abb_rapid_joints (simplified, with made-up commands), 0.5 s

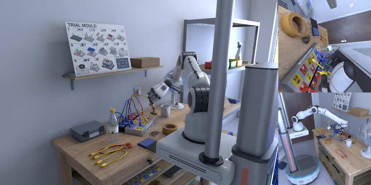R joints 47 60 59 -96 -112 34, 638 -334 153, 61 24 -75, -34 94 3, 1, tips 23 48 155, 26 77 156, 9 64 89, -15 62 79, -32 60 72. Torso joints 554. Base. Camera -325 842 641, 66 -71 -25, -74 -68 0
MoveAbsJ [47.1,60.3,58.7,-96.5,-112.3,34.2], v10, fine, tool0;
g_MoveTo 1.2;
Set_thumb [23.4,48.0,154.6];
Set_index [26.3,77.0,155.8];
Set_middle [9.4,64.0,88.9];
Set_ring [-14.5,61.7,79.0];
Set_little [-31.6,59.6,71.6];
Set_torso [554.3];
Set_base [0.0,0.0,0.0];

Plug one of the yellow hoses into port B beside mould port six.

MoveAbsJ [44.8,75.8,37.8,-93.8,-114.5,40.6], v200, fine, tool0;
g_MoveTo 0.0;
Set_thumb [28.5,78.3,138.2];
Set_index [32.8,49.6,136.5];
Set_middle [9.4,64.0,89.0];
Set_ring [-15.0,62.0,78.4];
Set_little [-30.9,59.5,71.7];
Set_base [-0.1,0.1,0.0];
